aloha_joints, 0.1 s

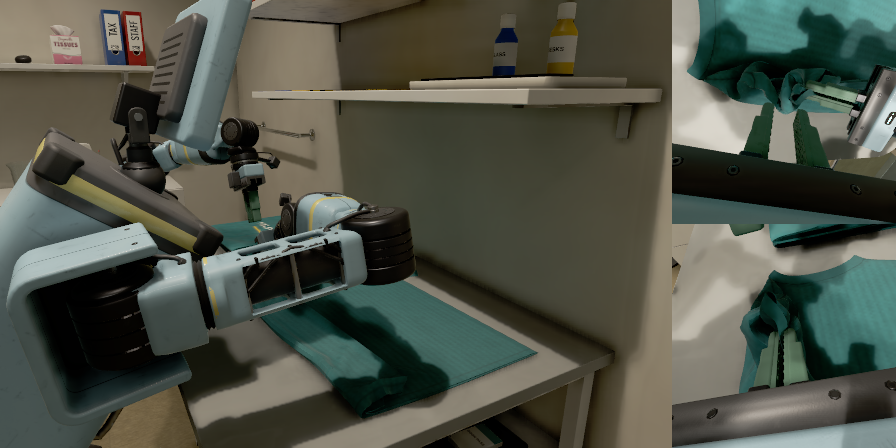R joints 134 12 -98 102 102 -30 -7, 441 179 865, -4 79 -61, 100 6 0, 3. L joints 147 65 -87 118 119 -90 56, 436 253 945, 1 -31 -95, 0 -95 31, 22. Torso joints 254. Base. Camera 55 -799 1236, 48 83 -27, 86 -50 0
[2.571, 1.143, -1.512, 2.057, 2.072, -1.574, 0.986, 0.20, 2.339, 0.204, -1.710, 1.787, 1.772, -0.524, -0.120, 0.03, 0.254, 0.000, 0.000, 0.000]

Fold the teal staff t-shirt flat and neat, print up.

[2.574, 1.149, -1.509, 2.060, 2.076, -1.579, 0.985, 0.20, 2.344, 0.205, -1.693, 1.774, 1.802, -0.556, -0.134, 0.04, 0.254, 0.000, 0.000, 0.000]
